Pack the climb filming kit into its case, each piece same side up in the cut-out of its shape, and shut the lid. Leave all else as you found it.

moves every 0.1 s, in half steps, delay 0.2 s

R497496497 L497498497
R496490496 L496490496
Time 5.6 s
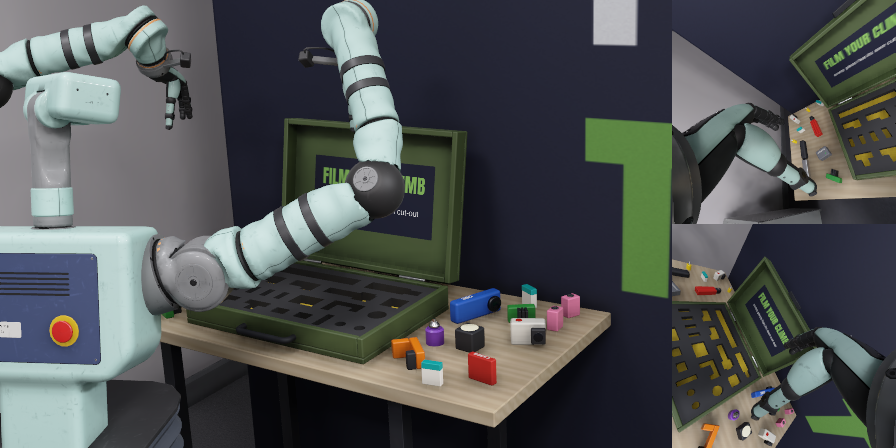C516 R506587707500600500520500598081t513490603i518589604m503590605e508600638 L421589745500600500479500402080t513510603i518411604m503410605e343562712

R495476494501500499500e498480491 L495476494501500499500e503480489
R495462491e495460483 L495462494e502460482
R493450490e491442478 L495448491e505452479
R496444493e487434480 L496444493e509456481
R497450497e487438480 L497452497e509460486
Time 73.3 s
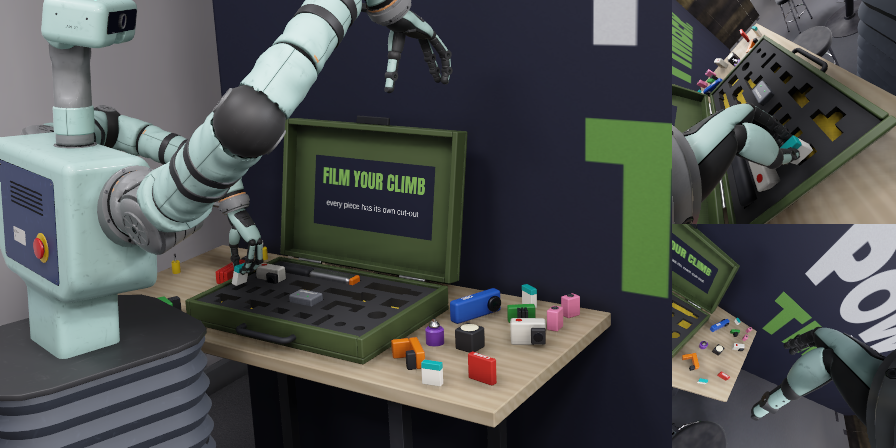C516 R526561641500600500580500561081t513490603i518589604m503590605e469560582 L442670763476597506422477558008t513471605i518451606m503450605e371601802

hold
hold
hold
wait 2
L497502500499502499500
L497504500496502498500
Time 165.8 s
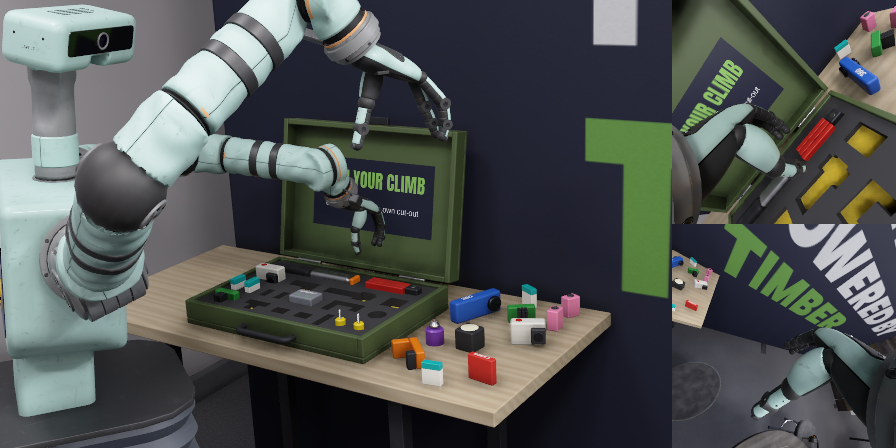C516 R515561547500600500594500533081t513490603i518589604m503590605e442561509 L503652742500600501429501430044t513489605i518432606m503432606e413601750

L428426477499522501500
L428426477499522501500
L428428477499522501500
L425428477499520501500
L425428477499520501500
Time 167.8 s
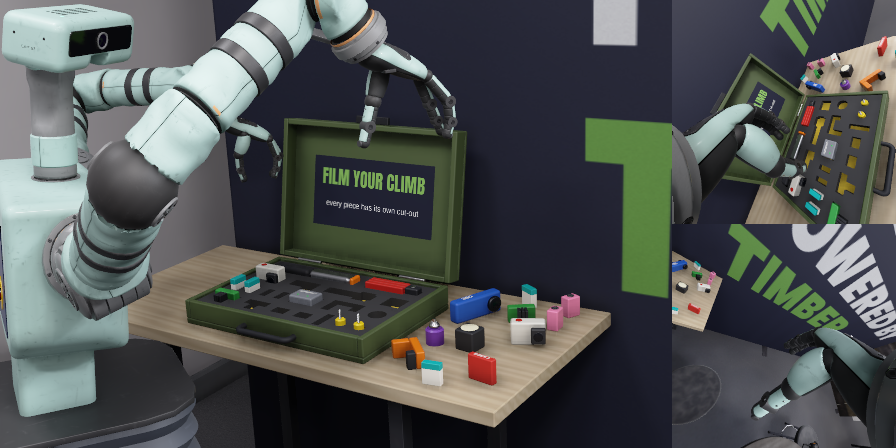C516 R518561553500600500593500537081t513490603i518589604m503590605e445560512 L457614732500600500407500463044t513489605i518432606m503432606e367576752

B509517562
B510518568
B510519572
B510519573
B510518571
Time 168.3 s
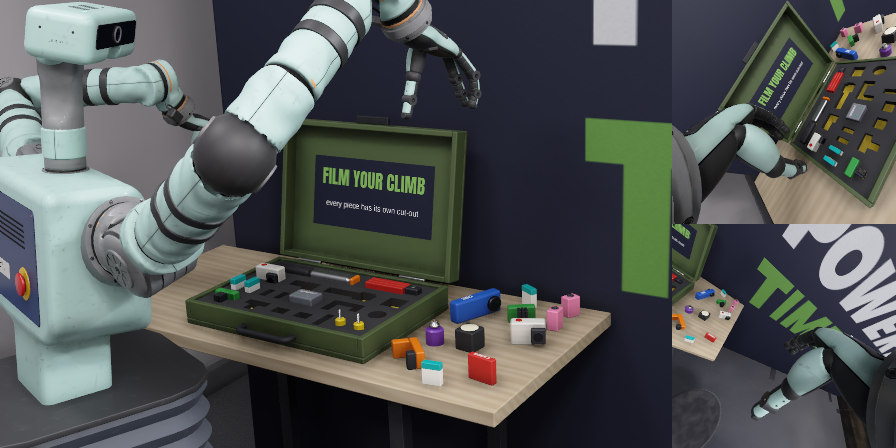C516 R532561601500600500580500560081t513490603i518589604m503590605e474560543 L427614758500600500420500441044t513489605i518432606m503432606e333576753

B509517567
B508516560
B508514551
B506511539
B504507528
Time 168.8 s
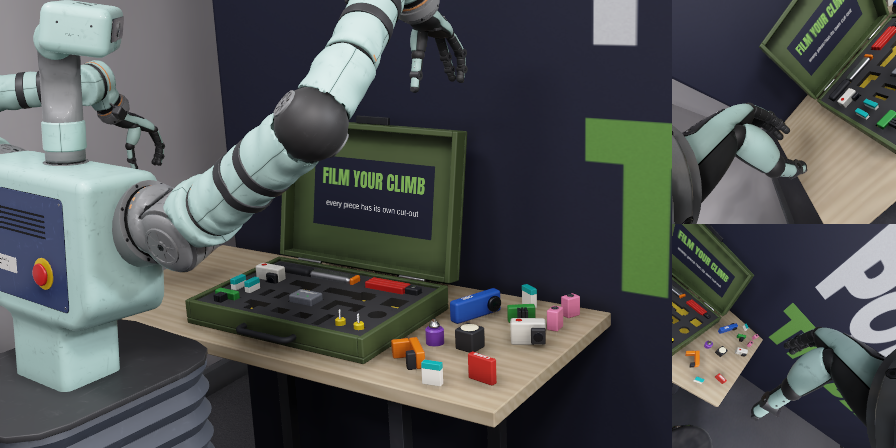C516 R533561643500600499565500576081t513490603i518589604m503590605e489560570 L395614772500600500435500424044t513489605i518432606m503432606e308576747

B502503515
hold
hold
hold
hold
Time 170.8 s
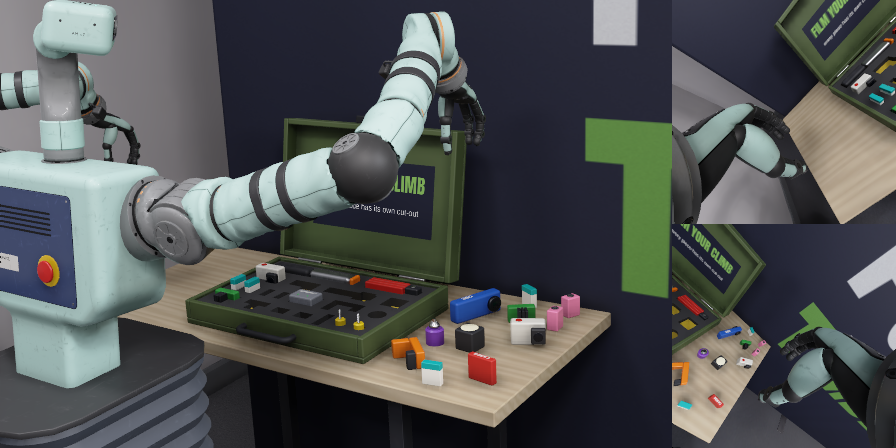C516 R546596664500600500562500578050t513509605i518572605m503573605e505580584 L385614775500600500441500420044t513489605i518432606m503432606e298576744

R518594532501504499500t499492500i500504500m500501500
R514594536m500501500
R512594537500502500500t500494500
R508596539500504500500
R504594537501504499500
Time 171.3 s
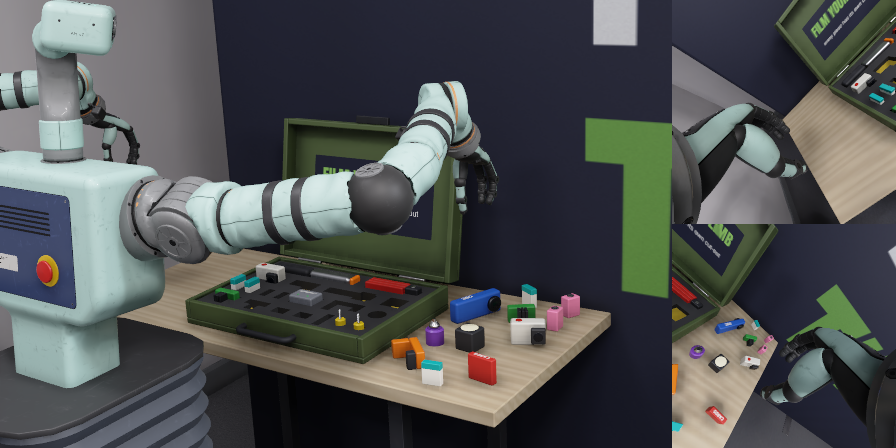C516 R551623674500600499565501576052t512508605i518572605m503572605e510594589 L385614775500600500441500420044t513489605i518432606m503432606e298576744

R498594537501504499500e511576530
R497594535
R495594537501502499500
R494594535501502499500
R493596534500504500500
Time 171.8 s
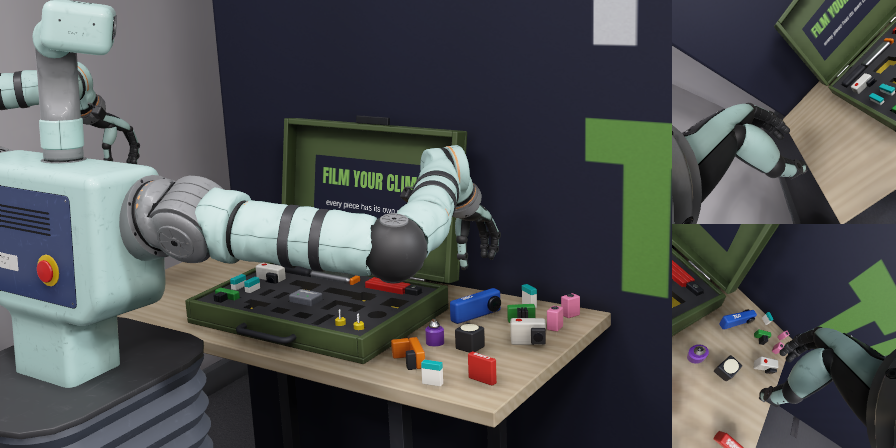C516 R551651685500600500567500574053t513507605i518572605m503572605e513614597 L385614775500600500441500420044t513489605i518432606m503432606e298576744

R491592532
R490584528
R492562518
R495536510
R497516503
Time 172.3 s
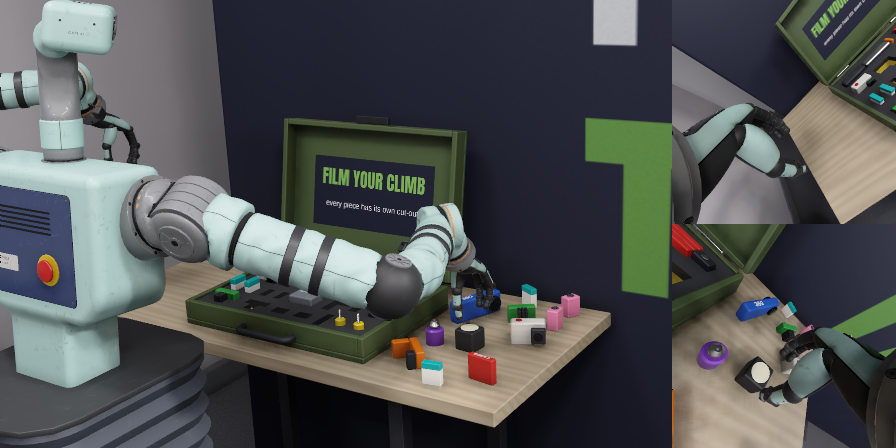C516 R550674693500600500568501573053t513507605i518572605m503572605e512627604 L385614775500600500441500420044t513489605i518432606m503432606e298576744

hold
hold
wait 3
R497492497
hold
R499496499500502500500
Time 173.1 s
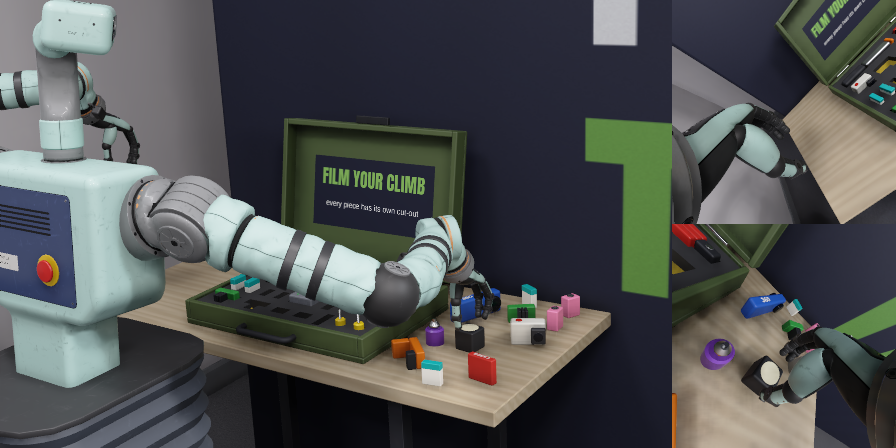C516 R549677694500600500568500573053t513507605i518572605m503572605e511630606 L385614775500600500441500420044t513489605i518432606m503432606e298576744

hold
hold
hold
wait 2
R499510499
R499524501500498500500t500503500i500497500m500497500
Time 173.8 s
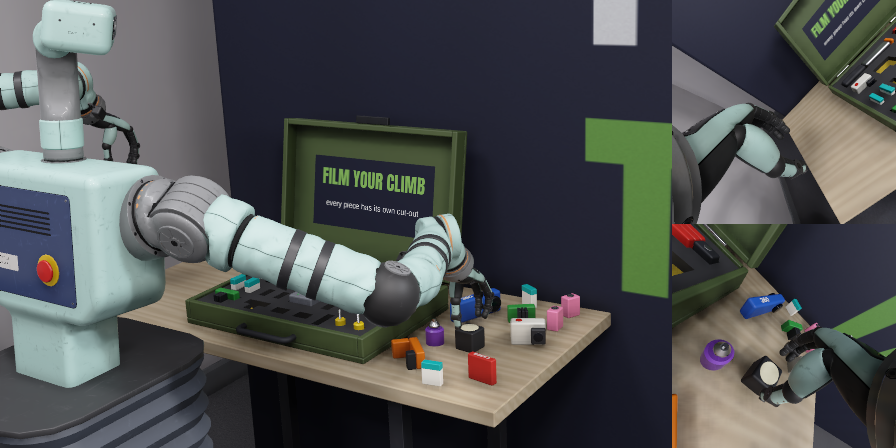C516 R549677694500600500569500573053t513507605i518572605m503572605e511630606 L385614775500600500441500420044t513489605i518432606m503432606e298576744

R499526501t500505500i500495500m500495500
R499522499t500505500i500495500m500495500
R499512499t500505500i500495500m500495500
Rt500504500i500495500m500495500
Rt500504500i500495500m500495500
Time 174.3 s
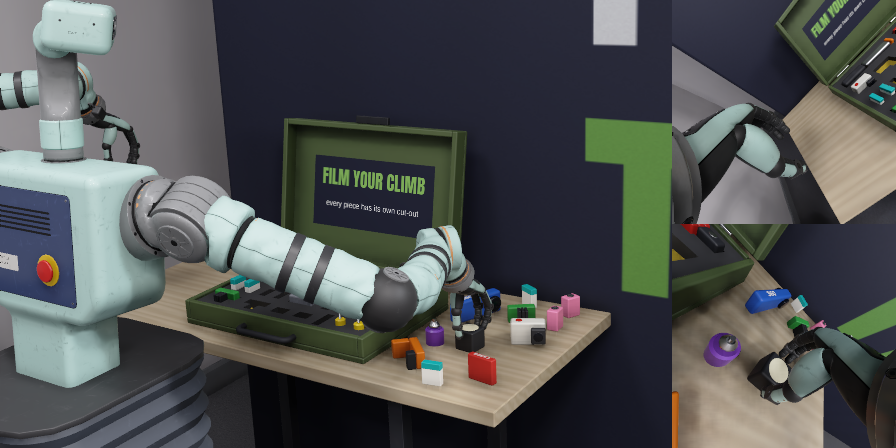C516 R549683694500600500568500573044t513511605i518567605m504568605e510634607 L385614775500600500441500420044t513489605i518432606m503432606e298576744

Rt500504500i500495500m500495500
Rt500501500i500499500m499500500
Rt500509498i500496499m500498499
Rt501517497i500491499m500496499
Rt501521495i500488497m501494498
Ri499487497m500493498
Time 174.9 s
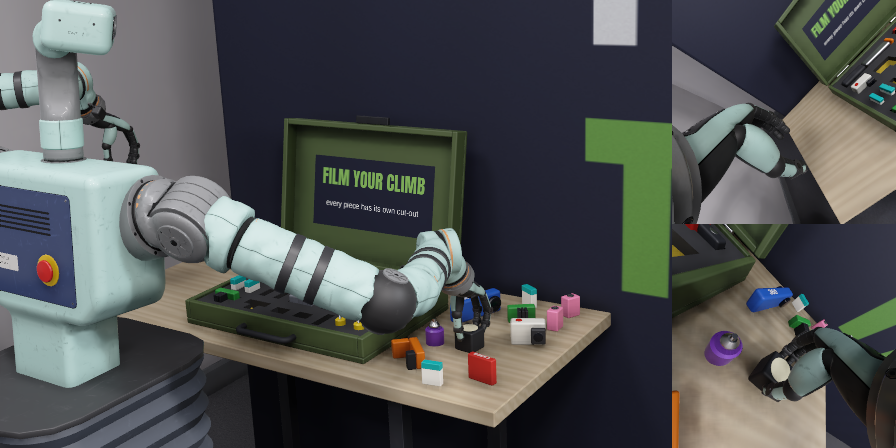C516 R549683694500600500568500573036t513514604i518563605m503563605e510634607 L385614775500600500441500420044t513489605i518432606m503432606e298576744

Rt502520495i499486497m500491498
R499494499
R499482499
R497466500
R490436509
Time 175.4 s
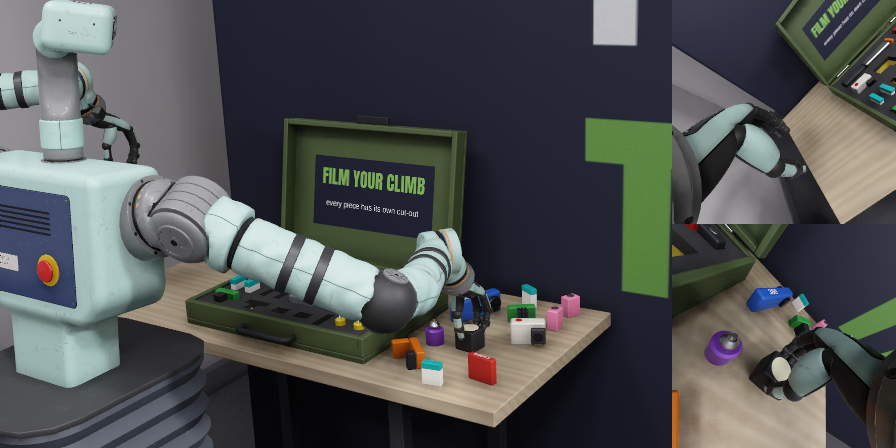C516 R549683694500600500568500573035t513515604i517562605m503563605e510633607 L385614775500600500441500420044t513489605i518432606m503432606e298576744

R482414519500498503500
R470424533500494506500
R458448546501494507500
R446468562500494508500
R433482575498490510500
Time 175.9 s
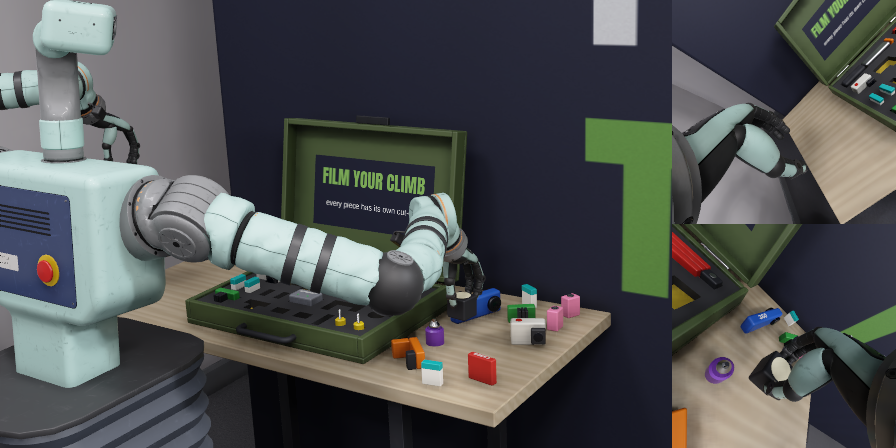C516 R544666700497600500566502575035t513515604i517562605m503563605e513626611 L385614775500600500441500420044t513489605i518432606m503432606e298576744

R428490579499490511500
R430494574501492510500
R439502564500492508500
R449508551501494507500t500521495
R463514536501496504500
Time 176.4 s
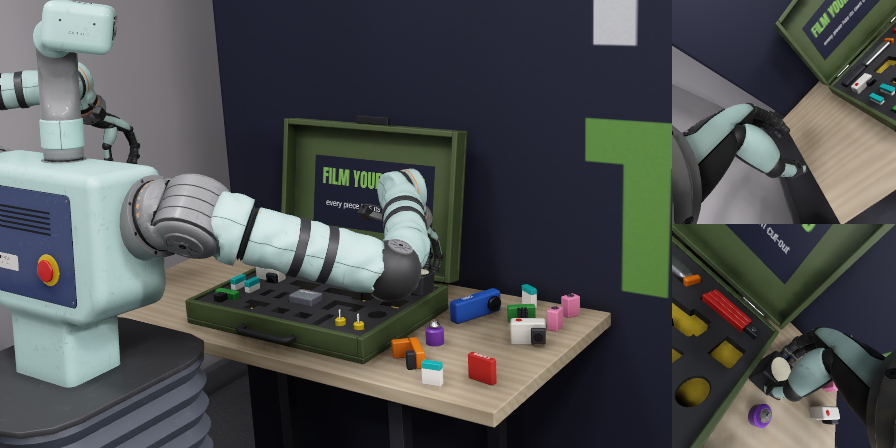C516 R528663719489599498560508579035t513515604i517562605m503562605e513629627 L385614775500600500441500420044t513489605i518432606m503432606e298576744

R475518523500498503500
R488518511
R497514500
R499506496
hold
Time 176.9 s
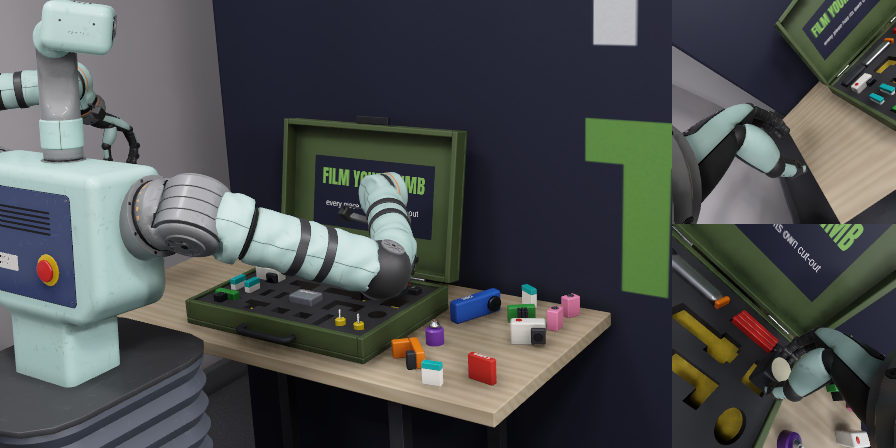C516 R519669728485599497557511581035t512515604i517562605m503563605e510632636 L385614775500600500441500420044t513489605i518432606m503432606e297576743

hold
hold
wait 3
R499502501501500501500
R499508501
R500508500
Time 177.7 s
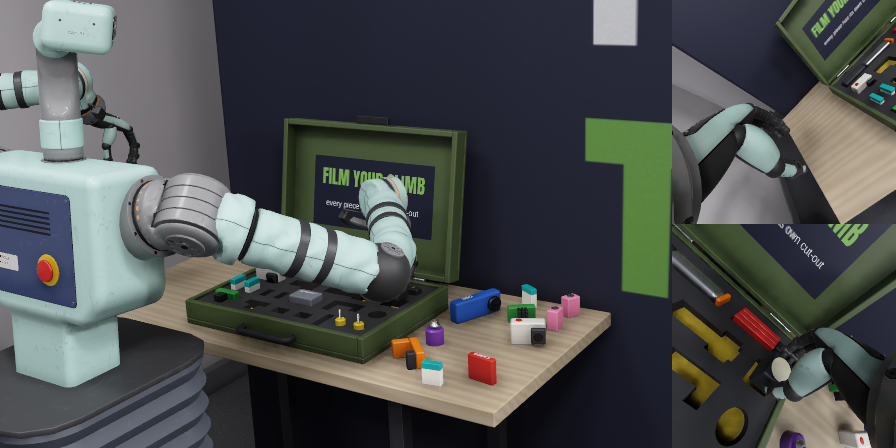C516 R519669728485599498557511581035t512515604i517562605m503563605e509633636 L385614775500600500441500420044t513489605i518432606m503432606e297576743

R499506499
R501502499
R504500499
R499502499502500493500
R492506497504500483500
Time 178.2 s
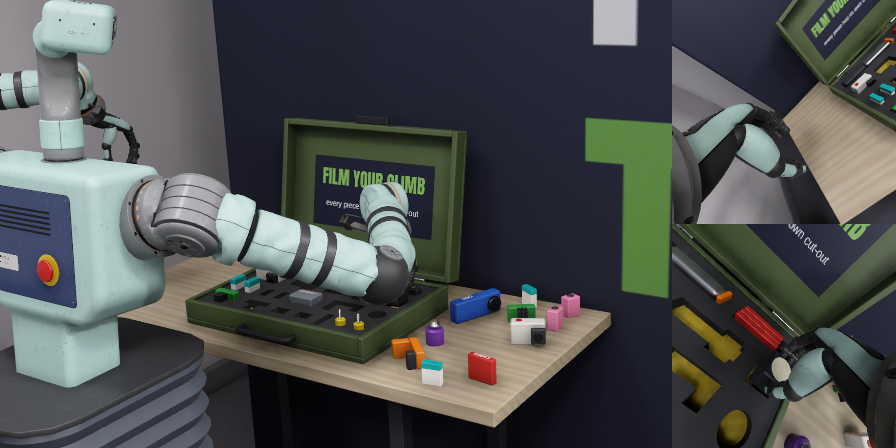C516 R519672729484599498557511581035t512515604i517562605m503563605e509634636 L385614775500600500441500420044t513489605i518432606m503432606e297576743

R490510495504500480500
R492512497504500483500
R493512498501500489500
R496508498500500494500
R497504497
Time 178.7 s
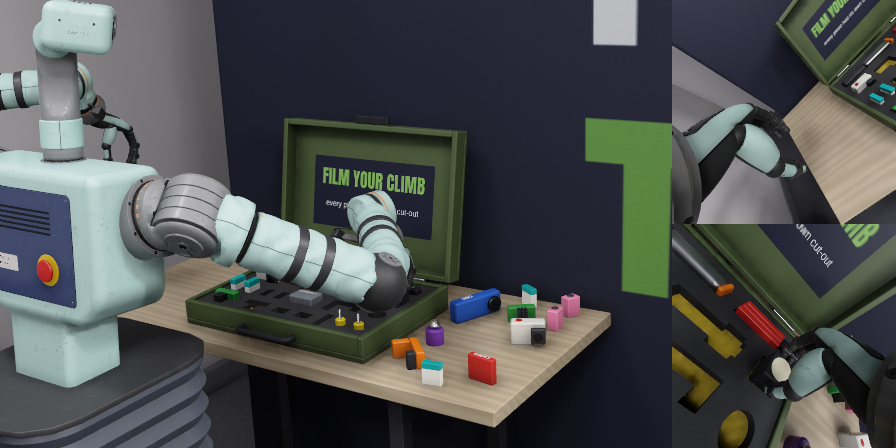C516 R518675729497600501558501581035t512515604i517562605m503563605e508637634 L385614775500600500441500420044t513489605i518432606m503432606e297576743

hold
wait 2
Rt501511498i500493499m500496499
Rt500499500i500499500m500499500
Ri500501500m500501500
Rt500499500i500502500m500502500
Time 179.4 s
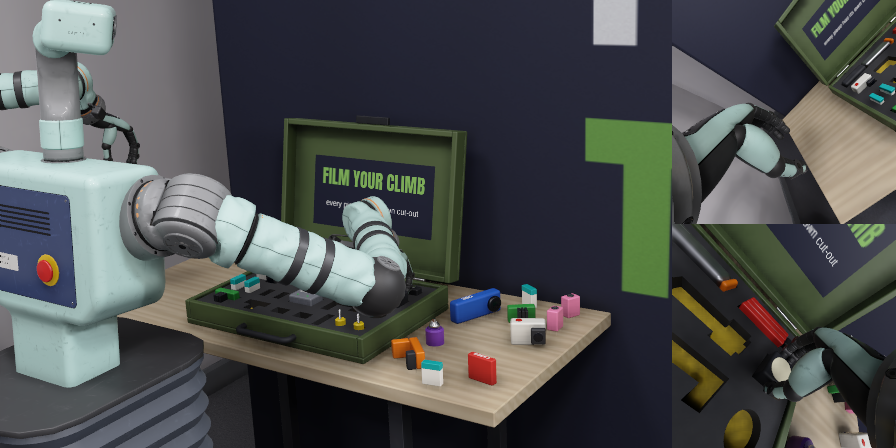C516 R517677728500600501558500581035t512515604i517562605m503563605e507638634 L385614775500600500441500420044t513489605i518432606m503432606e297576743

Rt500499500i500503500m500503500
Rt500498500i500503500m500503500
Rt500496500i500504500m500504500
Rt500497500
Rt500499500
hold
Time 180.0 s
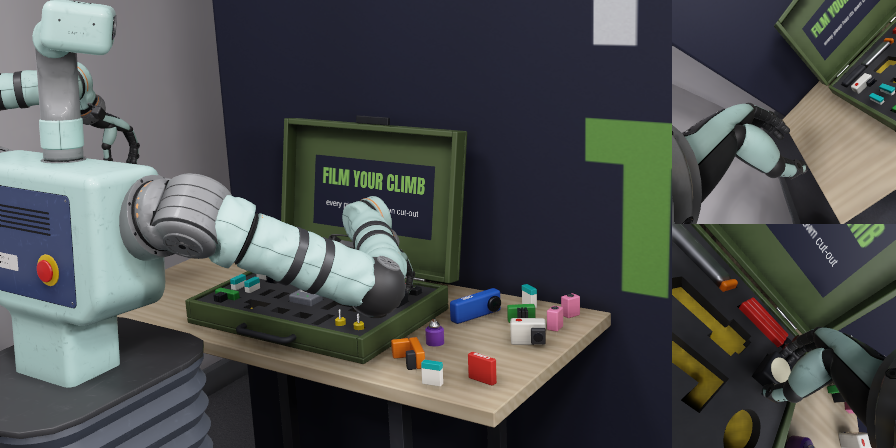C516 R517677728500600501558500581043t512511604i517567605m503567605e507638634 L385614775500600500441500420044t513489605i518432606m503432606e297576743

R499482499
R499454499
R503444492i500501500
R511456479
R523472460
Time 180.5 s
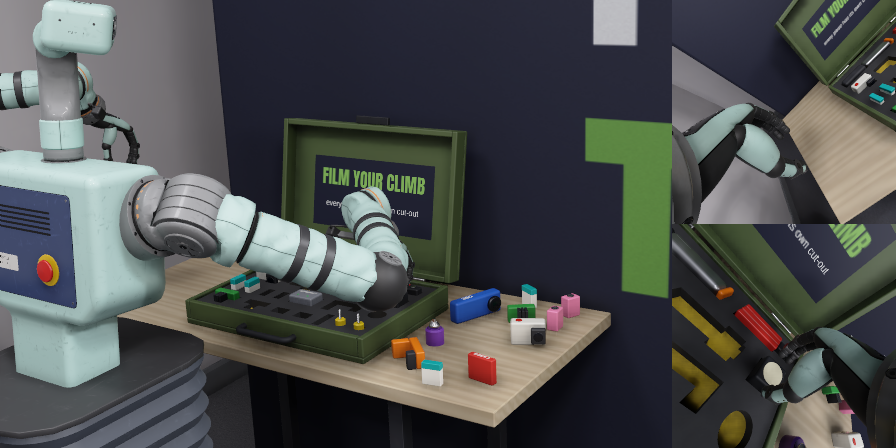C516 R518669728500600501558500581046t512510604i517569605m503569605e509634634 L385614775500600500441500420044t513489605i518432606m503432606e297576743

R535484441
R543500428
R548514424
R543522431499502499500
R534528442
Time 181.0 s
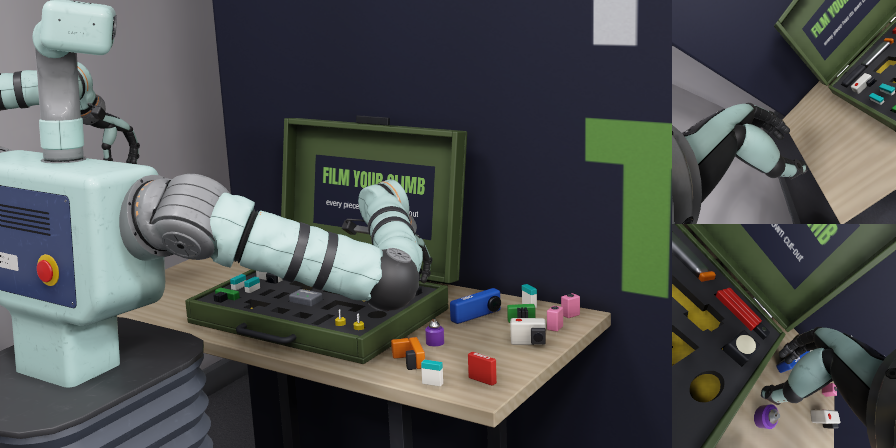C516 R526667714500600501558500581047t512510604i518569605m503569605e512631623 L385614775500600500441500420044t513489605i518432606m503432606e297576743

R525528459
R515524475
R506516486
hold
hold
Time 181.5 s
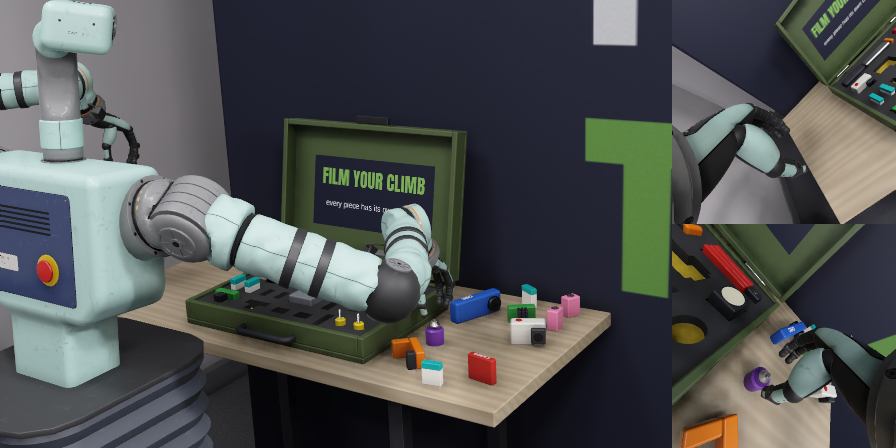C516 R534675702500600500559500581047t512510604i518569605m503569605e511631609 L385614775500600500441500420044t513489605i518432606m503432606e298576744

hold
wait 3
R499520501
R499540501t501503500i500497500m501497500
R500542500t501505500i500495500m501495500
R500536500t500505500i500495500m500495500
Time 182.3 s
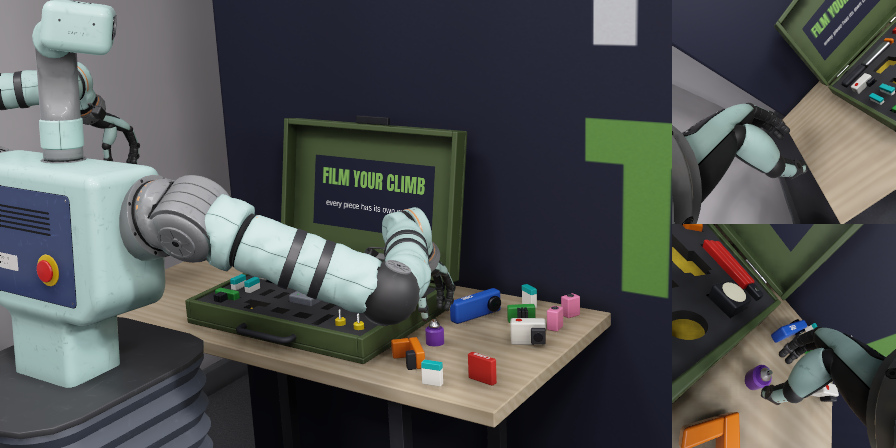C516 R534678703500600500559500581046t512510604i518569605m503569605e510633610 L385614775500600500441500420044t513489605i518432606m503432606e298576744

R500520497t500505500i500495500m500495500
Rt500504500i500495500m500495500
Rt500504500i500495500m500495500
Rt500504500i500495500m500495500
Rt500499500i500499500m500495500
